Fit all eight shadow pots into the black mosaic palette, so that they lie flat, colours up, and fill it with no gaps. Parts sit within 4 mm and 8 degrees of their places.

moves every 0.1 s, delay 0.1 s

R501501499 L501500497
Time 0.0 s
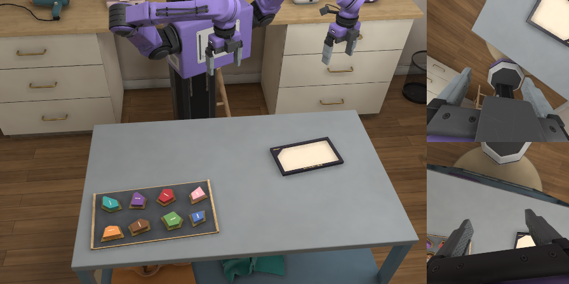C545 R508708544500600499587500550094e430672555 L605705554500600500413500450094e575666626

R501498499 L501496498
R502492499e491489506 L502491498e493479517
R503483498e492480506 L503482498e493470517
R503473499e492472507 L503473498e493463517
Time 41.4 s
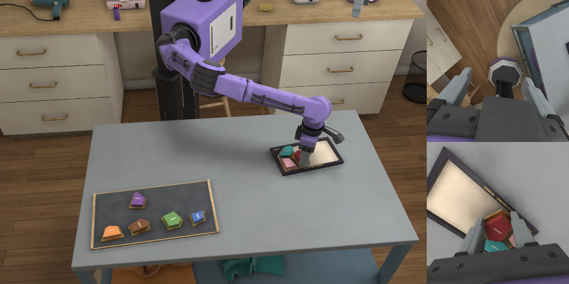C545 R576760488500600500462500408046e499688500 L630684599500600500449500414094e569645647

R501508497
R499506496
R499505496
R500504497
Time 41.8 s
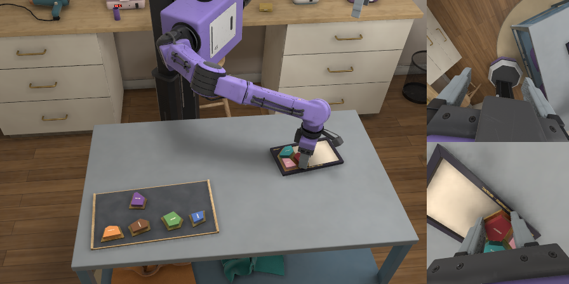C545 R575762488500600500461500408046e499689500 L630684599500600500449500414094e569645647

hold
R502503498
hold
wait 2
R502502498500500500510
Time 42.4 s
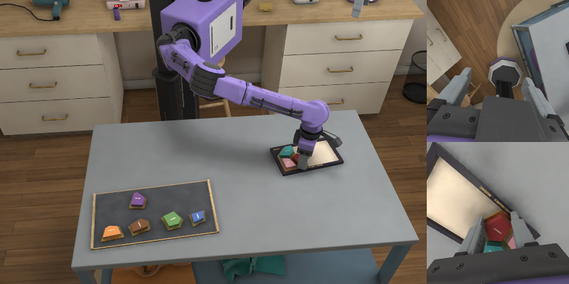C545 R575763488500600500462500408046e499690500 L630684599500600500449500414094e569645647

R502502498500500500503
hold
hold
hold
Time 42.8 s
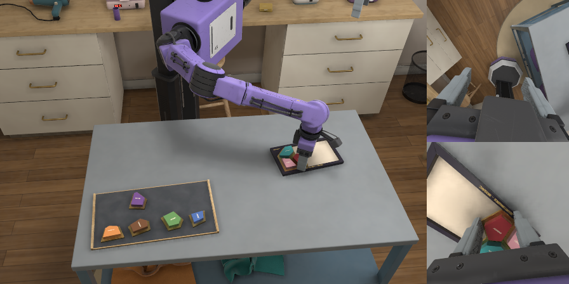C545 R575763488500600500462500408056e499690500 L630684599500600500449500414094e569645647

hold
R503499498
R503487498
R501474497500501500500
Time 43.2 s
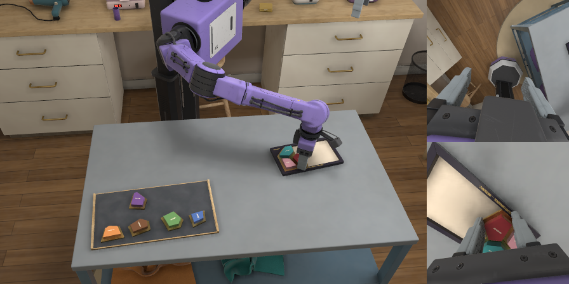C545 R575763488500600500462500408049e499690500 L630684599500600500449500414094e569645647

R491471495500503500500
R478478491500507500500
R460488486500511501500
R447495481500515501500
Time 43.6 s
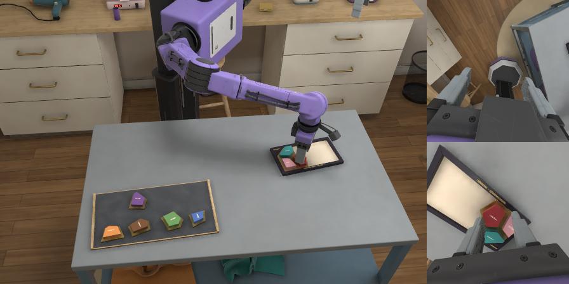C545 R570754486501600500457500410049e495685499 L630684600500600500449500414094e569645647

R438499479501518501500e421501484
R435501478501519500500
R434501478501519500500
R434502478500519501500
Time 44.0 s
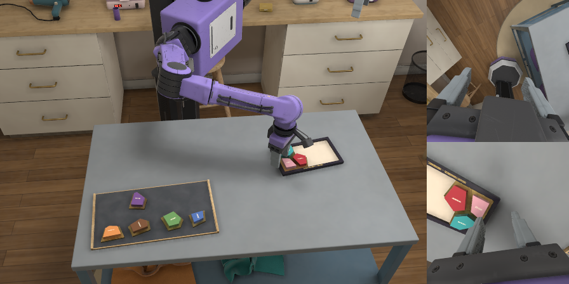C545 R550752480501600500440501420049e475685494 L630684599500600500449500414094e569645647

R435502479500519501500
R435503479500518502500
R436503479501518501500
R437504478501518501500
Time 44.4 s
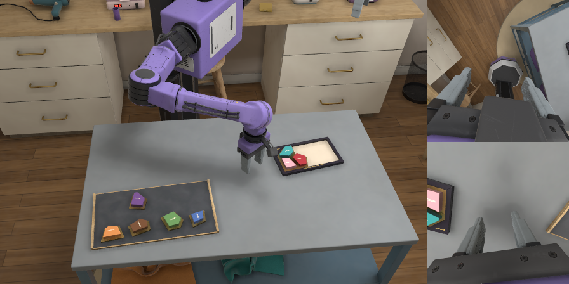C545 R527752473501600499424500434049e453691494 L630684599500600500449500414094e569645647

R437504479501519501500
R437504479501519502500
R436504479501519502500
R435503478500519502500
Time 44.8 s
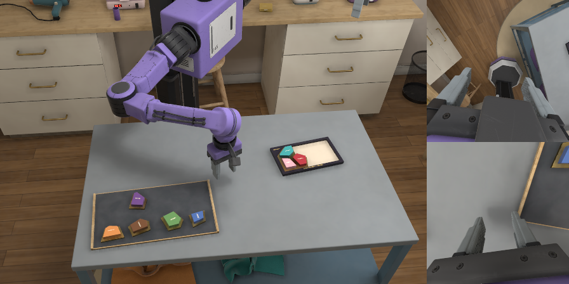C545 R505753467501600500412501452049e434706500 L630684599500600500449500414094e569645647

R433503478500519501500
R433502478500519501500
R432502478500519502500
R433502478500519502500
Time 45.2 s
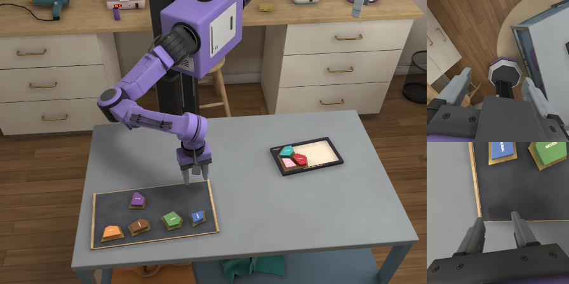C545 R482753460502600500404502472049e424720509 L630684599500600500449500414094e569645647

R433503478500519502500
R433503478500519501500
R434506478501519501500
R437509479501518501500
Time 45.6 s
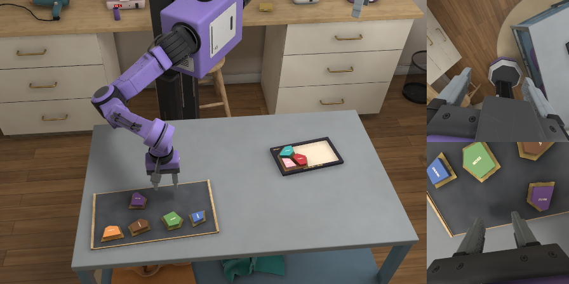C545 R460753453501600500400501494049e417723516 L630684599500600500449500414094e569645647

R447514482500515501500
R460516486500511501500
R477514492
R490508496500503501500
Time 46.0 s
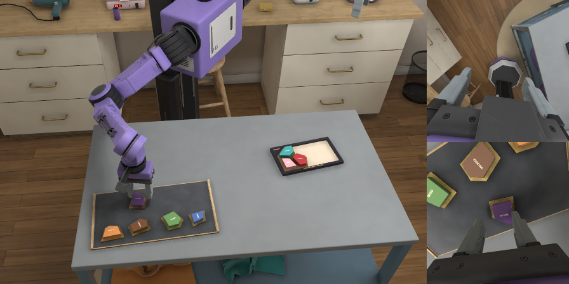C545 R442757448501600500401501511049e414724520 L630684599500600500449500414094e569645647

R498504498
hold
hold
R502506498
R502511497500499501500
